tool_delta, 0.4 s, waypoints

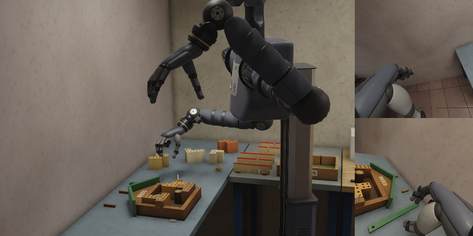R -69 658 1981, -19 93 -31, -92 -28 -29, 45, tips 15 16 124, 23 76 126, 6 77 126, -10 40 66, -21 39 60. L -10 229 1145, 0 100 0, 100 0 6, 96, tips 15 12 123, 21 -106 124, 4 -106 125, -13 -107 122, -28 -104 102. Base. Camera 797, -1 24 97, 100 4 0

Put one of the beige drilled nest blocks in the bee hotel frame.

R420372459512485538501t500500500i500499500m500500500r500500499l500500500 L500500500 B500500500
